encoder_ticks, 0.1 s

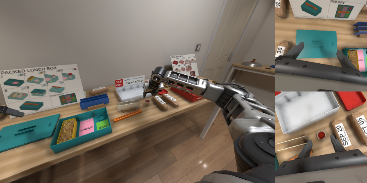R joints 63 69 -57 103 -121 80 50, 517 -404 962, 47 -17 -86, -34 -94 0, 62. L joints 62 2 15 67 5 -100 150, 657 271 1010, 51 -19 -84, -34 -94 0, 110. Torso joints 391. Base. Camera 116 -49 1290, 73 -47 -49, -54 -84 0
2766,2836,1396,3217,677,2953,2620,62,2757,2073,2217,2814,2102,907,3758,110,391,0,0,2048

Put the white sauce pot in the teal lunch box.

2762,2831,1394,3209,672,2945,2618,62,2757,2073,2217,2813,2102,907,3758,110,391,0,0,2048
